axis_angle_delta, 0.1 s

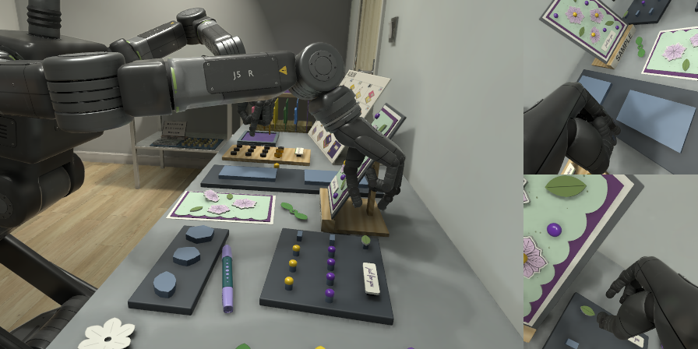R 751 -238 96, 0 0 -100, 100 -6 0, 12, tips 15 28 124, 15 66 126, 6 43 74, -10 40 66, -21 39 60. L 503 138 113, 0 -1 -100, -82 57 0, 0, tips 21 -44 80, 18 -46 124, 7 -44 75, -10 -40 66, -22 -39 60. Base. Camera 644 -815 325, -11 94 -32, 99 13 3

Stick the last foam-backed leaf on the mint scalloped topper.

right position: 0.0 0.0 -0.4; rotation: 0.88 -0.44 -0.17 0.1; gripper: 1.2; thumb: 0.0 0.0 0.0; index: 0.0 0.0 -0.1; middle: 0.0 0.1 0.0; ring: 0.0 0.0 0.0; little: -0.1 0.0 -0.1
left position: 0.0 0.0 0.0; rotation: -0.86 0.51 0.07 0.1; thumb: 0.0 -0.1 0.0; index: 0.0 -0.2 0.1; middle: 0.0 0.0 0.0; ring: 0.0 0.0 0.0; little: 0.0 0.0 0.0
base: 0.0 0.0 0.0
